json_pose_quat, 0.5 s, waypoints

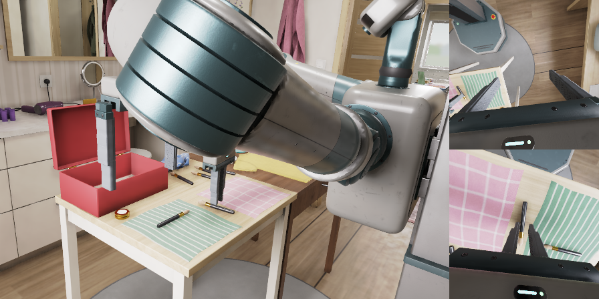R 500 14 40, 1 0 -100, -13 99 0, 23. L 338 467 303, 1 0 -100, 1 100 0, 128. Base. Camera -111 859 534, 55 -78 -30, -80 -59 7
{"right": {"position": [0.500, 0.014, 0.040], "rotation": [0.004, -0.066, 0.998, 0.002], "gripper": 0.023}, "left": {"position": [0.338, 0.467, 0.303], "rotation": [0.003, 0.005, 1.000, 0.002], "gripper": 0.128}, "base": [0.000, 0.000, 0.000]}

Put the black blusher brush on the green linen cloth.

{"right": {"position": [0.499, 0.011, 0.013], "rotation": [0.000, -0.078, 0.997, 0.001]}, "left": {"position": [0.338, 0.468, 0.303]}}
